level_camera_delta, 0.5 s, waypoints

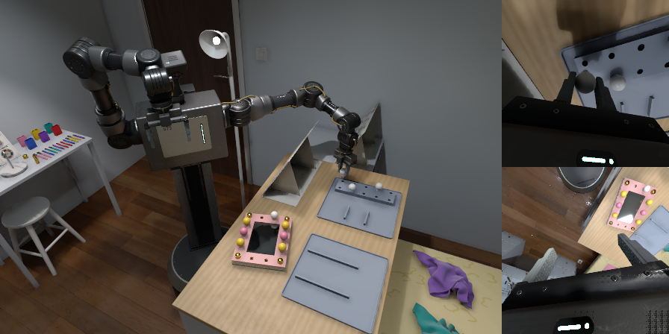R -307 548 933, 0 100 0, 96 0 27, 110. L 413 1009 1312, 1 100 0, 55 0 -84, 33. Base. Camera 1100, -4 59 81, 100 6 0

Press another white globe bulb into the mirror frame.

R499500499500500500500 L423465424500505501490 B500500500
